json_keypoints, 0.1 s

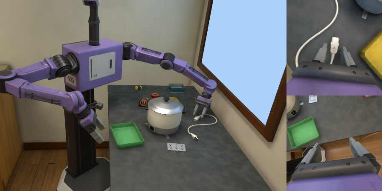R 476 -295 176, 38 42 -82, 74 -68 0, 94. L 577 459 31, 5 -52 -85, -99 -11 1, 46. Base. Camera 1248 -929 877, -58 69 -44, 74 67 8
{"right": {"points": [430.1, -345.8, 274.6, 434.3, -256.5, 176.4, 518.1, -333.7, 175.9]}, "left": {"points": [570.8, 521.4, 132.9, 544.2, 455.4, 30.8, 609.4, 462.5, 30.3]}, "base": [0.0, 0.0, 0.000]}

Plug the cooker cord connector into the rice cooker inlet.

{"right": {"points": [430.2, -345.8, 274.5, 434.3, -256.5, 176.2, 518.2, -333.7, 175.8]}, "left": {"points": [570.9, 519.6, 121.4, 547.3, 453.6, 19.3, 607.5, 460.4, 19.0]}, "base": [0.3, 0.0, 0.000]}
